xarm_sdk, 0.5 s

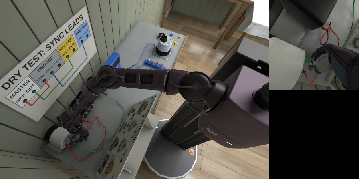R 433 -490 827, 69 12 -71, -72 17 -67, 20, tips 12 23 104, 20 56 105, 5 56 105, -8 34 55, -18 32 50. Base. Camera 390 -196 1644, -42 -26 -87, -59 81 5
arm.set_servo_cartesian([432.7, -489.9, 827.1, -136.5, 11.9, -92.2])
arm.set_gripper_position(216)
arm.move_thumb(12.4, 22.8, 104.4)
arm.move_index(20.0, 55.8, 105.4)
arm.move_middle(5.2, 55.9, 104.9)
arm.move_ring(-8.3, 34.1, 55.3)
arm.move_little(-18.3, 32.3, 49.9)
base.move(0.0, 0.0, 0.0)

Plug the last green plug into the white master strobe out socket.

arm.set_servo_cartesian([432.4, -485.8, 826.4, -136.7, 13.8, -93.8])
arm.set_gripper_position(118)
arm.move_thumb(12.4, 27.8, 104.4)
arm.move_index(20.0, 50.8, 105.4)
arm.move_middle(5.2, 51.9, 104.9)
arm.move_ring(-8.4, 34.0, 55.0)
arm.move_little(-17.9, 32.4, 49.3)
base.move(-0.2, -0.1, 0.0)
